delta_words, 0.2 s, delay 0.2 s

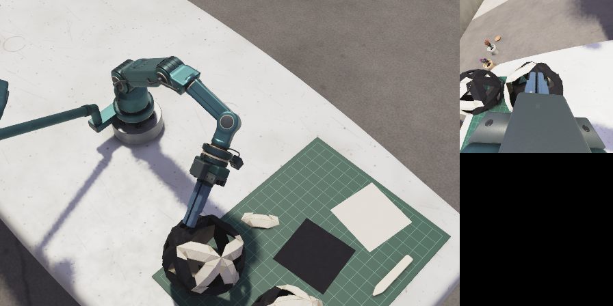R -89 1103 618, -37 60 -71, -66 36 66, 4. Camera 2027, 0 81 59, 100 0 0

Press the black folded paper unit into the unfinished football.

R right 2 down 8 near 2 open 3
